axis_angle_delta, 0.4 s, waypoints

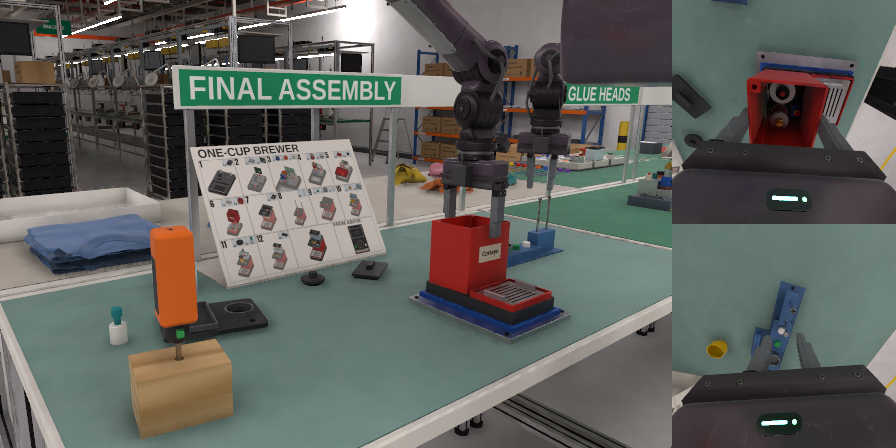R 448 -400 170, 0 0 -100, -94 -34 0, 35. L 338 -9 144, -3 2 -100, -100 0 3, 91. Base. Camera -271 778 374, 77 -60 -23, -61 -79 1

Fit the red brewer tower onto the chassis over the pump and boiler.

right position: 0.1 0.0 0.0; rotation: 0.55 0.82 0.14 0.1
left position: 0.1 0.0 -0.3; rotation: -0.74 -0.67 0.01 2.2; gripper: 8.5
base: 0.0 0.0 0.0
